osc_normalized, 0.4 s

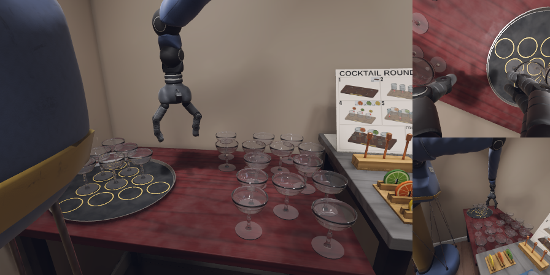R 770 -38 172, 0 0 -100, -42 91 0, 104, tips 0 -64 177, 15 62 178, -15 62 178. Camera -13 -315 446, 92 20 -34, 21 -98 -3

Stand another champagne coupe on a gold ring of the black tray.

[0.263, -0.498, -0.041, 0.001, 0.002, 0.308, -0.36, 0.000, 0.000, 0.000, 0.000, 0.000, 0.000, 0.000, 0.000, 0.000]
